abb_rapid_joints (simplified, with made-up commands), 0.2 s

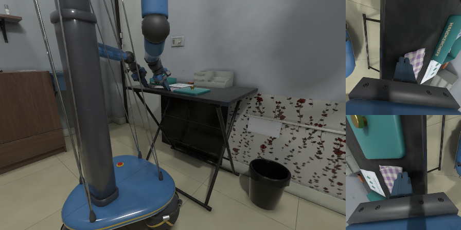R joints -50 -15 96 -31 -60 -29, 367 -29 761, 58 0 -82, -82 1 -58, 2. L joints -15 -27 104 -12 -43 -69, 368 171 761, 57 0 -82, 82 -1 57, 2. Torso joints 728. Base. Camera -422 -715 922, 74 60 -31, 63 -78 0
T_ROB_R: MoveAbsJ [-49.5,-15.5,95.9,-30.5,-59.8,-29.4], v10, fine, tool0;
T_ROB_R: g_MoveTo 2.3;
T_ROB_L: MoveAbsJ [-15.1,-27.4,104.1,-12.2,-43.3,-69.1], v10, fine, tool0;
T_ROB_L: g_MoveTo 2.1;
Set_torso [728.4];
Set_base [0.0,0.0,0.0];

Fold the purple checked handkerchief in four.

T_ROB_R: MoveAbsJ [-50.1,-15.7,96.0,-30.8,-59.9,-28.6], v20, fine, tool0;
T_ROB_R: g_MoveTo 22.3;
T_ROB_L: MoveAbsJ [-15.6,-27.9,104.3,-12.6,-43.0,-68.3], v20, fine, tool0;
T_ROB_L: g_MoveTo 22.1;
Set_base [-0.2,0.0,0.0];
